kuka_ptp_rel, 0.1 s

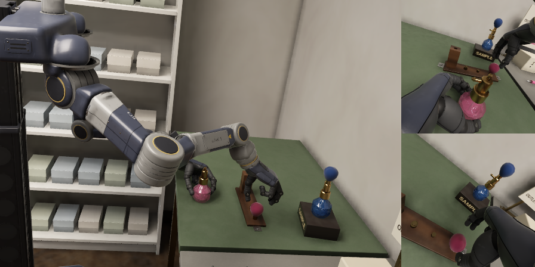R joints 46 71 -91 77 41 -61 55, 624 -272 83, 0 0 -100, 97 -25 0, 56, tips 15 12 124, 23 83 125, 6 82 125, -10 40 66, -21 40 59. L joints 7 12 -46 82 22 -29 52, 488 -128 31, 4 -82 -57, -100 -5 0, 52, tips 15 -12 124, 24 -79 126, 7 -78 125, -10 -43 56, -22 -42 51. Torso joints 589. Base. Camera 92 -1174 697, 31 87 -38, 95 -28 11

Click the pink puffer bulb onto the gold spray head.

R: PTP_REL {A1 -0.13, A2 -0.82, A3 -0.27, A4 -0.65, A5 -0.76, A6 0.72, A7 0.09}
R: GRIP(57.1)
L: GRIP(37.2)
